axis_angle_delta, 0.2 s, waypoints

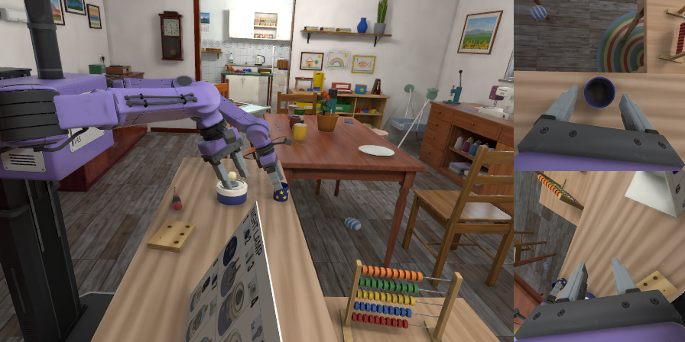R 587 -169 1004, 38 6 -92, -68 -65 -33, 46. L 725 181 848, 42 -4 -91, -10 -99 0, 76. Base. Camera 643 -925 1328, 0 93 -37, 100 2 5

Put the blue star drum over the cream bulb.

right position: 0.0 0.0 0.0
left position: 0.9 -0.1 -2.0; rotation: -0.08 -0.92 0.38 0.1
